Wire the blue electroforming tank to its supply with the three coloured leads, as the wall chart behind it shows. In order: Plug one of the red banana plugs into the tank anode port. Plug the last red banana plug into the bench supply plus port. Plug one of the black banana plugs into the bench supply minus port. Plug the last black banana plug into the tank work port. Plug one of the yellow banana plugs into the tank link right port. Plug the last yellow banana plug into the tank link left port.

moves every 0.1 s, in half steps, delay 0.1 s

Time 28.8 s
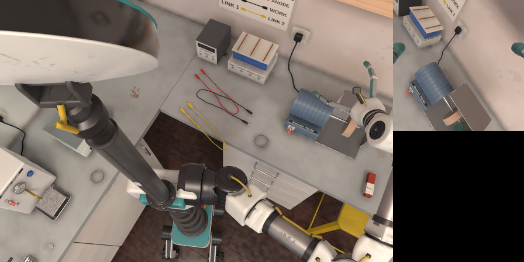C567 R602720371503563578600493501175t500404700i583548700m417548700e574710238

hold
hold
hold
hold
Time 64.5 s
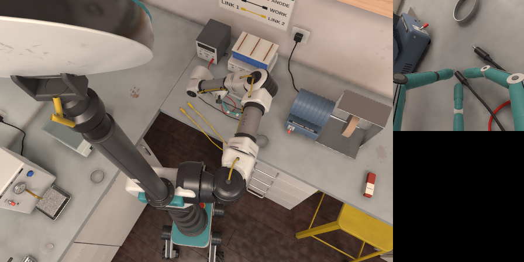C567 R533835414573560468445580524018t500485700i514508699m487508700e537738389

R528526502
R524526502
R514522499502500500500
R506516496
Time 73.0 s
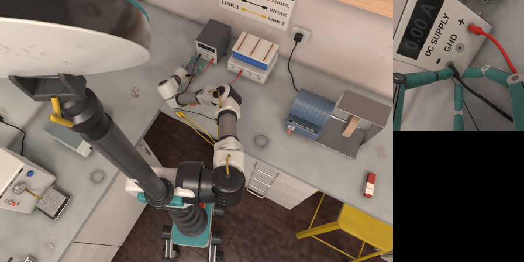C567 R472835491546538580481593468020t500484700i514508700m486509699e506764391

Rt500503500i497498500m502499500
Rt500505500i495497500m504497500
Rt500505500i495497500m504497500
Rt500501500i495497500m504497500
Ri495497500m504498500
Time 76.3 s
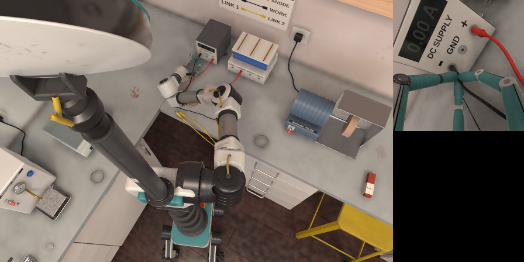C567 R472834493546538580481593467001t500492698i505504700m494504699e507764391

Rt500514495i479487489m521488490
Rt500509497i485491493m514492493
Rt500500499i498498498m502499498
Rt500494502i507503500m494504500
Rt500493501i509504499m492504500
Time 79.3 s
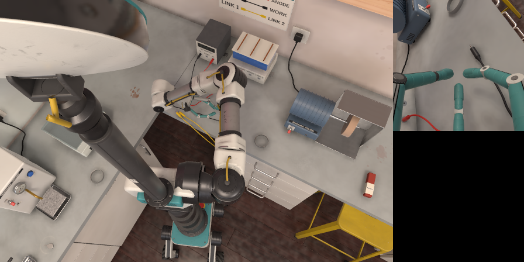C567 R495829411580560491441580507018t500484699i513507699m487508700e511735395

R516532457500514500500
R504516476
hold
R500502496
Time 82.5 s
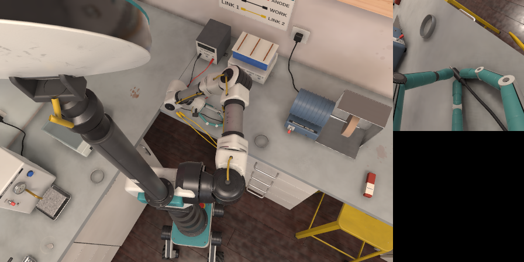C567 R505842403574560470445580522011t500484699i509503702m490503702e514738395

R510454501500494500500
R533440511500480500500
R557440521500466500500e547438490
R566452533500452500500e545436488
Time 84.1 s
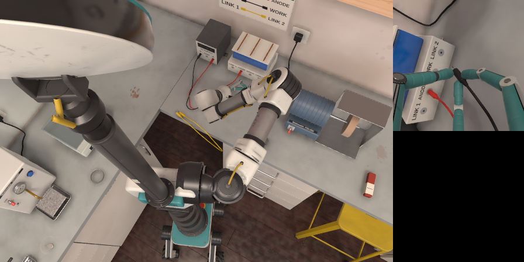C567 R530827441559561553455579459013t500484699i509506702m490505703e553725381

R526518556502452500500e590552435
R524526548502464500500e569554443
R521526538502476500500e548552458
R510518521e526536476
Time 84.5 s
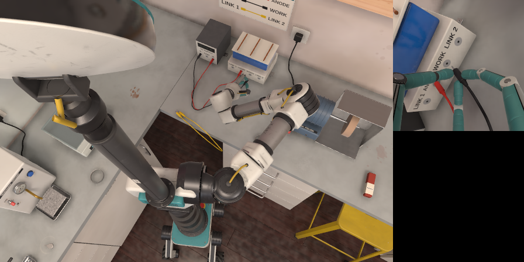C567 R534831451543561567468579448013t500484699i509507702m490505703e568733371

R503508508502494500500e515516485
Re509506491
hold
hold
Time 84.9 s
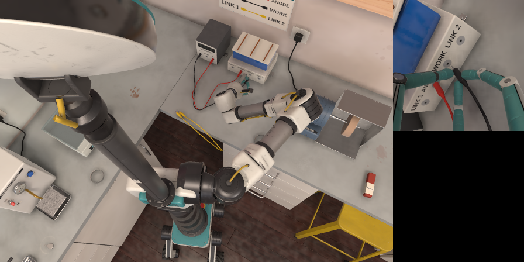C567 R535833453540560569470580448013t500484699i509507702m490505703e571737368

R498498500
hold
hold
hold
R500496502500494500500
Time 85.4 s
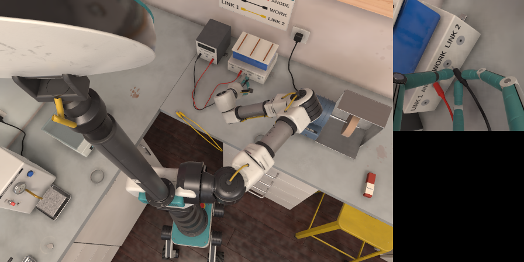C567 R535833454540560569470580448013t500484699i509507703m490505703e571738368

R504496504500490500500e522506478
R505494506500488500500e526514472
R507496507500490500500
R505494508e518516479
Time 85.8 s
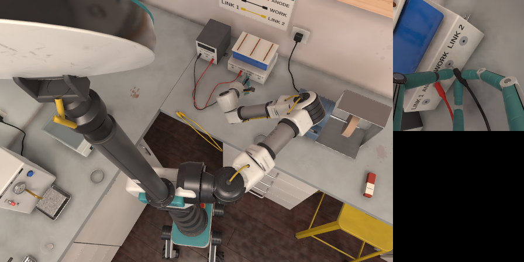C567 R535833455536561571473580446013t500484699i509507703m490505703e574739365

R503496508e513520483
R502498506e511524485
R504496506e509520487
R504496506e509514489
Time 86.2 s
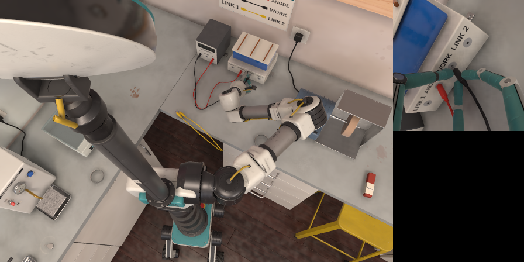C567 R536832456535561571474579445013t500484699i509507703m490505703e576742362

R504494506e509512489
R503496508e509518487
R505496508e509516487
R507496511e507518489
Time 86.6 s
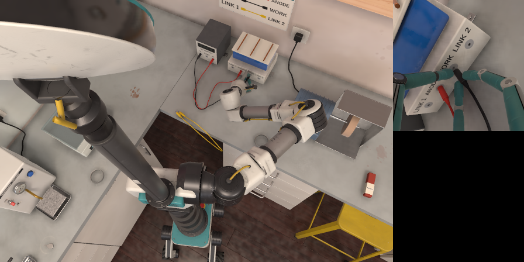C567 R537832457534561571474579445014t500484699i509509703m490507703e577744361

R507498509e507518489
R505496508
hold
hold
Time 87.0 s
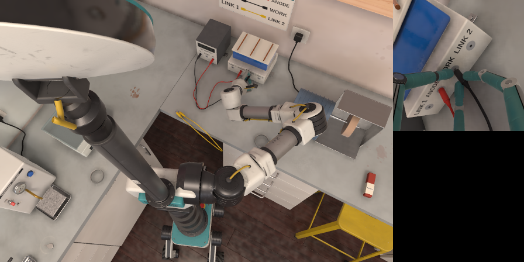C567 R537832458534561571474579445015t500484699i508510703m490507703e578747359

hold
R502498500i498494498m504496498
R500498498i499498499m501499499
R498498496i500501500m500501500
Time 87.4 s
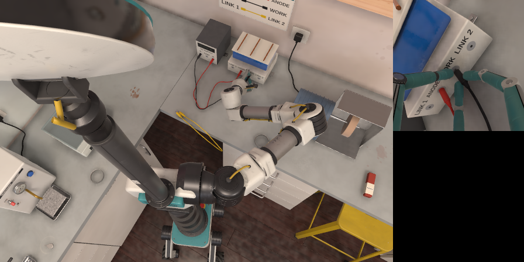C567 R538832458534561572474579445014t500484699i510508702m489506702e578747359

R495498494502500498500t500498500i500503500m500502500
R491504489508502495500t500497500i501502500m499502500
R487510485517506491500t500497500i502502500m499502500e490540503
R485514483523508488500t500497500i503502500m497503500e484562503
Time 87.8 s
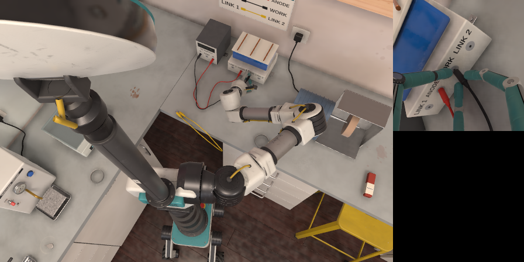C567 R537832458536558573475582448020t500482699i511511702m487508703e578748359

R487516485525508486500t500499500e482564503
R487516485525508486500t500501500i503500499m497501499
R487514485525508488500t500503500i502498498m499500498
R489510489517504491500t500504500i501497498m501499498
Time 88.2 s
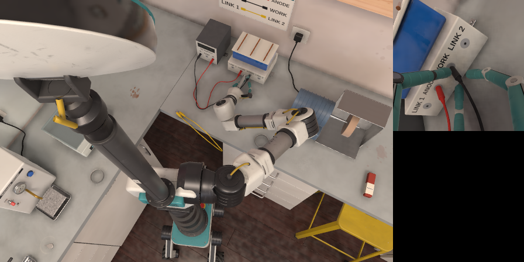C567 R536835455544544579479590462025t500481699i514512702m484510702e574759361

R493504493508502495500i500497498m502498498
Rt500501500
hold
Ri500499500
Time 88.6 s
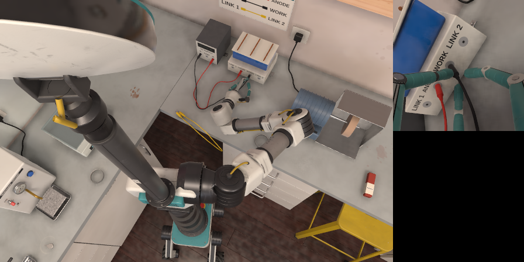C567 R535835455546538580481593467020t500484699i514509699m486508700e571763362

Rt500502500i498499500m503498500
R498496498t500505500i496498500m504497500
Ri496498500m504497500
Rt500505500i496498500m505497500
Rt500505500i496498500m505498500
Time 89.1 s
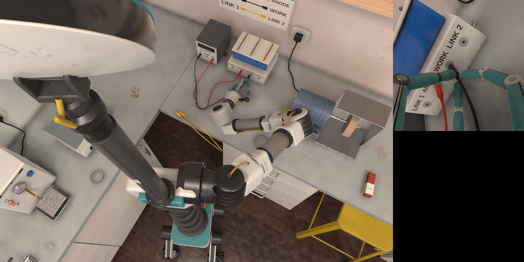C567 R535835455546538580481593467010t500489699i510506699m490505700e571763362

Rt500500499i496498500m505498500
Rt500499500i496497500m501500500
Rt500502500i499499500m502499499
Rt500509497i491495496m511494495
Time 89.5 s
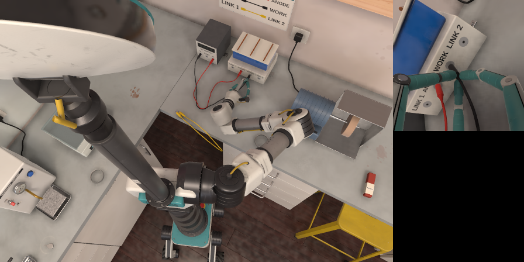C567 R535835455546538580481593467005t500489700i507504700m493504700e571763362

Rt500515494i484491492m518489491
Rt500515495i483490492m518489492
R498496498t500514495
R498494500
R500492502
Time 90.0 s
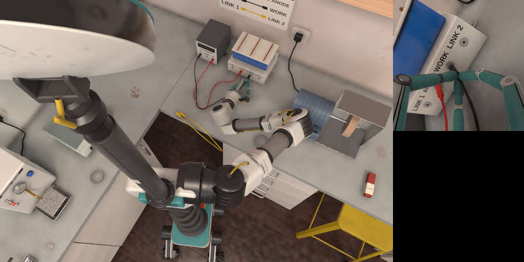C567 R535835455546538580481593467002t500492699i506504699m494504699e571763362

R504494506
R505494508t500514495i483490492m519489491
R509496511t500516494i480488491m521487490
R511496515t500518493i478487489m523486488
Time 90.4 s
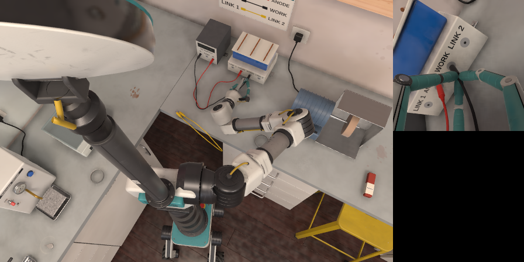C567 R535835455546538580481593467002t500493699i506504699m494504699e572762362

R513496517i477486488m524485487
R513496519
R514496519
R513496517
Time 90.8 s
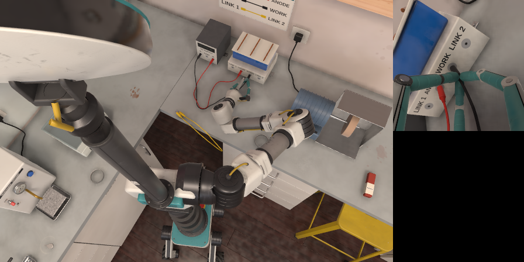C567 R536834456546538580481593467002t500494698i506505699m494505699e572762362

R511496513
hold
hold
R504498506
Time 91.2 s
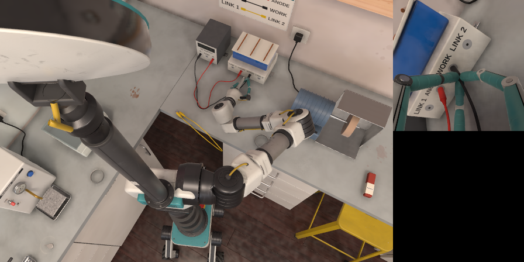C567 R536834457546538580481592467002t500494698i506506699m494506699e572762362

R498498500
R494496496
R493496493
R493496493
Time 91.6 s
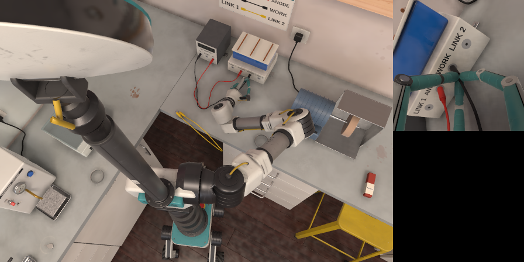C567 R536834456546538580481593467002t500494698i506505699m494505699e572762362

Rt500512496i484490493m517488492
Ri483489492m519488491
Rt500515495i481488491m521487490
Rt500517493i478487489m523485488
Ri477486489m524485488
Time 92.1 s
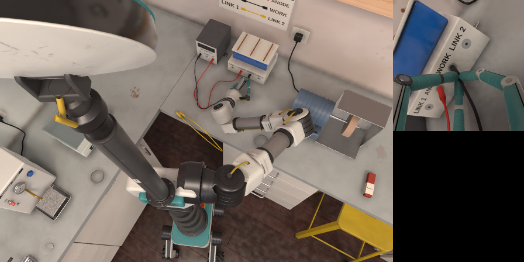C567 R536834456546538580481593467002t500493698i506504699m494504699e572762362

Rt500509496i486491493m515490492
Rt500494500i502500498m498500498
Rt500484501i513507500m486507500
Rt500483502i515509501m484509501
hold
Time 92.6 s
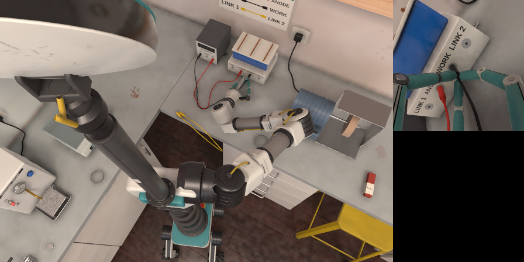C567 R535834456546538580481593467012t500486698i510506698m490506698e571763362

Rt500497500m496502500
Ri501500500
R496492498
R495472494498500502500
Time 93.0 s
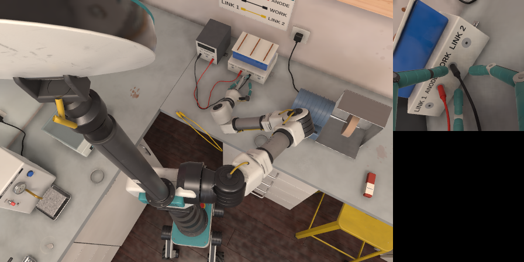C567 R535834456546538580481593467037t500475699i522512699m479512699e571763362

R489452483492498505500
R475440462487486507500e540452471
R455446440485472507500
R429464432488458505500
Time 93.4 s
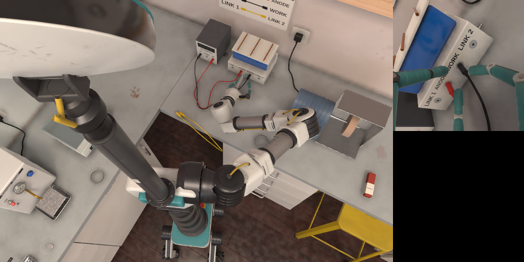C567 R532827452541543580480590461037t500475699i522512699m479512699e575758360

R409482436490450505500e540492447
R396494445492446503500e532504452
R392500449492444501500
R392500451492444501500e521504466
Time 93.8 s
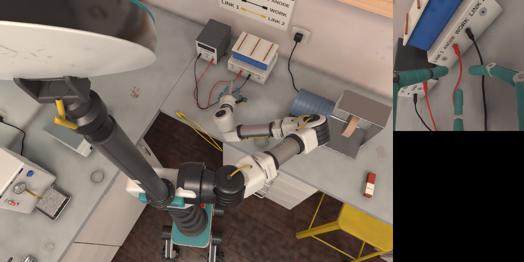C567 R515825441514550585492587451037t500475699i522512699m479512699e582755352

R392502451494444500500e519508467
R392502451494444500500e514504475
R389502453494444500500
R391500455492444499500
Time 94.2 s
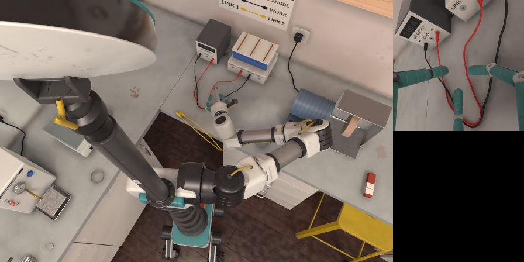C567 R493825432485554583510584447037t500475699i522512699m479512699e584756348

R391502455492444499500
R391504455494444498500
R391510455494446498500
R401522462496454498500
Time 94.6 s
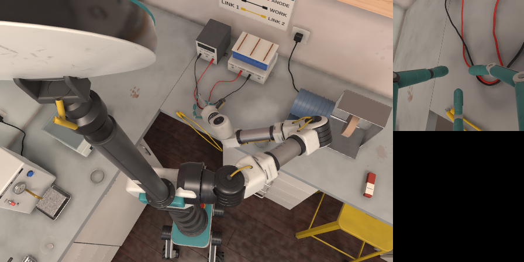C567 R472827423459557571529582451037t500475699i522512699m479512699e583754350

R415534465496464500500
R436538473498476500500
R455534480498484500500e483518517
R475520490e491508509
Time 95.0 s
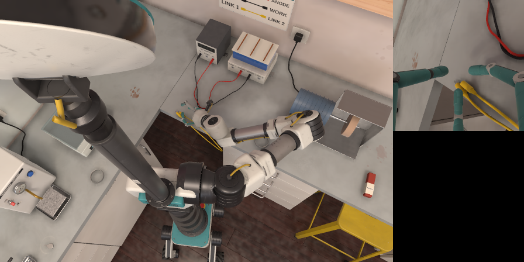C567 R457833417446559560540581456037t500475699i522512699m479512699e578756357

R488508495e498502502
Re504498496
hold
hold
hold
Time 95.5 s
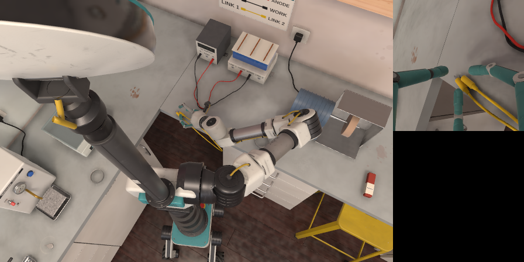C567 R455835416445559558541580457037t500475699i522512699m479512699e576757359

hold
R484502497502498500500t500496500i503502500m496502500
R472508498502494500500
R470516498
R480518500500496500500i501501500
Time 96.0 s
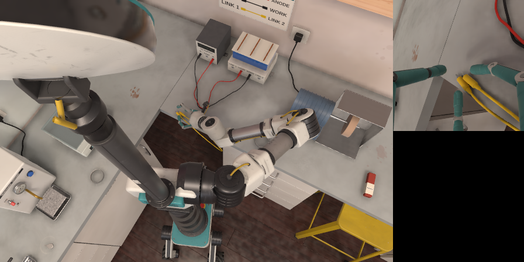C567 R452836416443559558541581458044t500472699i524514699m475514699e575758360

R490518499
R494514500
R496508500
hold
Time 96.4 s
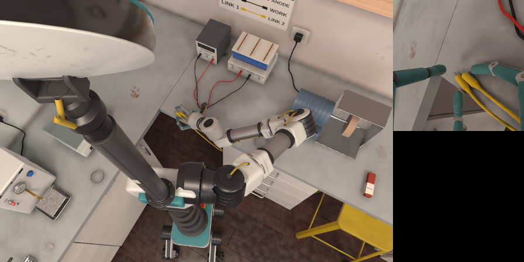C567 R450839416443559557542581459045t500471699i525514700m475514699e573761361

hold
R498498498
hold
Rt500502500i498499500m502499500
Rt500508500i493496500m507496500
Rt500501500i498499500m501500500
Rt500510497i487492496m513493496
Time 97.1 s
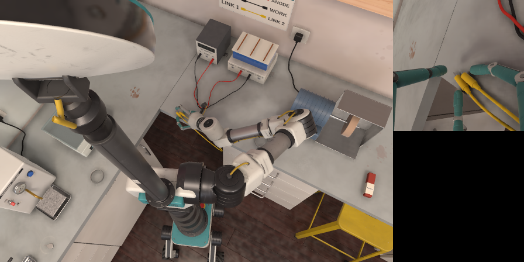C567 R450840416443559557542581459038t500475699i522513700m478513699e573762361

Rt500502500i498499500m502499500
Rt500502501i498499501m502499501
Rt500501502i501501502m500500502
Rt500508498i489494497m511494497
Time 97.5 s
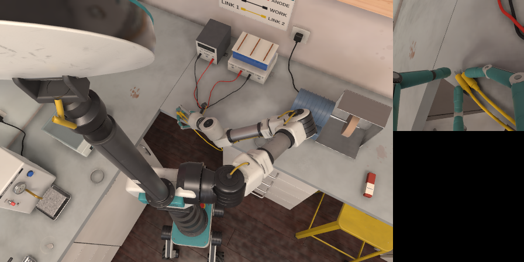C567 R450840416443559557542581459027t500479699i517509699m483510699e573762361

Rt500522492i472484488m527485489
Rt500499501i501501501m499501501
hold
Rt500491503
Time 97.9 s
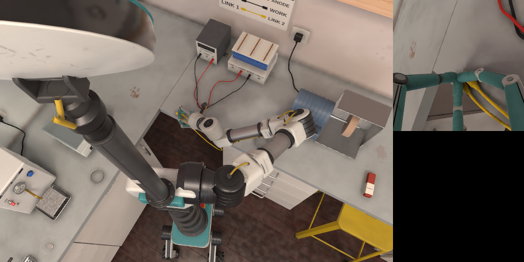C567 R450840416443559557542581459001t500491696i505502696m494502696e573761361

R498502498i506505502m494506502
R498506498i504505501m496506502
Ri503506501m496506502
R498508498m496507502
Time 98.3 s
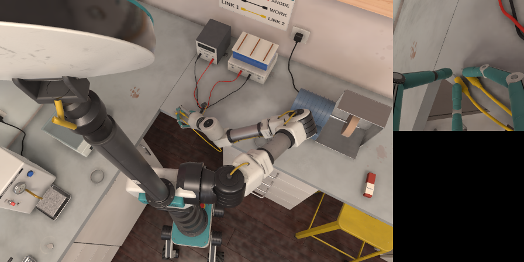C567 R450839416443559557542581459020t500482699i515505699m486505699e573761361

R498508502i501507501m496508502
R496506520500508500500i500503500m496510502
R495504542500514500500i499499500m495512503
R494504554498520498500i498497500m496513503
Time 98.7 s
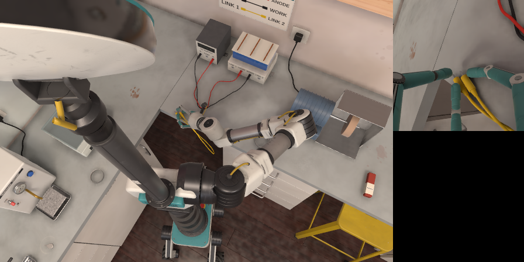C567 R450840417443558558541581459023t500482699i517512700m485504698e572762361

R493506558498520498500m497514503
R493506558500520498500m497514503
R494504554502520498500
R494504552502518498500
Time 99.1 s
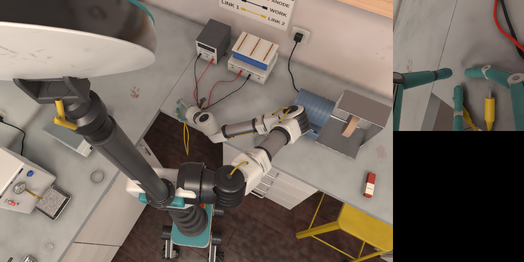C567 R450840427450559563536581453024t500482699i515509700m482510700e567763366

R492502546502516500500m500503501
R496502530m500503501
Rm501502500
Rm500502500
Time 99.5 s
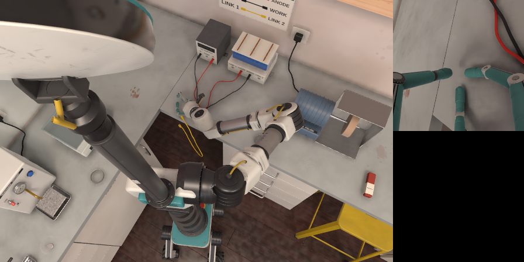C567 R450840436456559568531581450025t500482699i515509700m483513700e563764369

Rm501501500
Rm501501500
Rm501500500
Rm501500500
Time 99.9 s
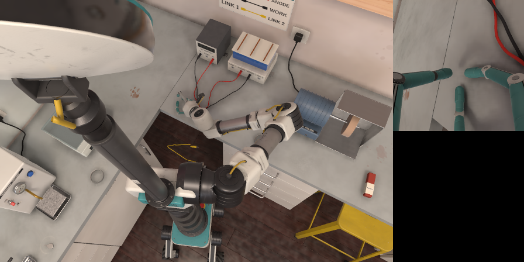C567 R450840436456559568531581450024t500482699i515509700m483512700e563765369

Rm501500500
Rm501499500
Rm501499500
Rm501499500
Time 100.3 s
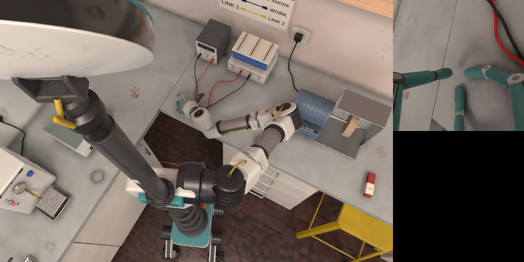C567 R450841436456559568531581450023t500482699i515509700m484511700e563765369

Rm500499500
R498490498
R496470496500502498500m500499500
R495450490496502496500
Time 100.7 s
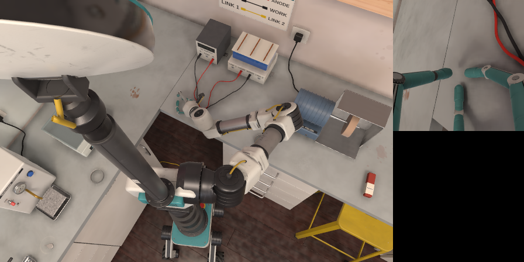C567 R450840436457559568531581450023t500482699i515509700m485509700e563764369

R487444465487506493500
R479452440479510488500e475432540
R472472420471514484500e456436551
R471488409466514479500e440446553
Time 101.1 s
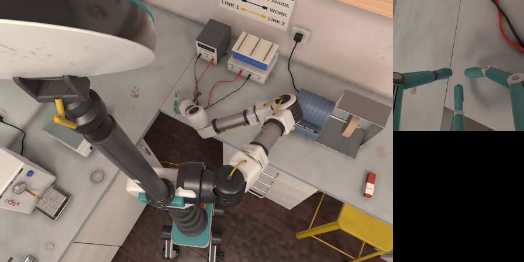C567 R448832429462566565532575442022t500482699i515509700m485509700e561756373

R470496405464516479500
R470498405463516481500
R470500405463516483500
R471500409463514483500
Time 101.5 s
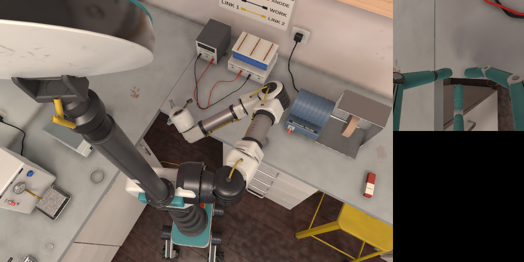C567 R444832412476582551533557425022t500482699i515509700m485509700e549748383

R475500416465514485500
R478498428469512487500
R483500442475510490500
R487500459483508493500
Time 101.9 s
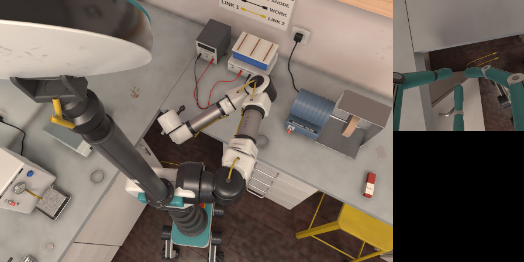C567 R441833397487593535531537412022t500482699i515509700m485509700e537745389

R492498475
hold
R496498496
hold
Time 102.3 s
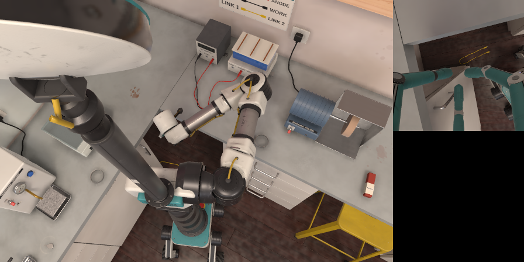C567 R440833392490595530529531410022t500482699i515509700m485509700e533744390

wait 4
R498500498
hold
hold
hold
B498501501
B488504507
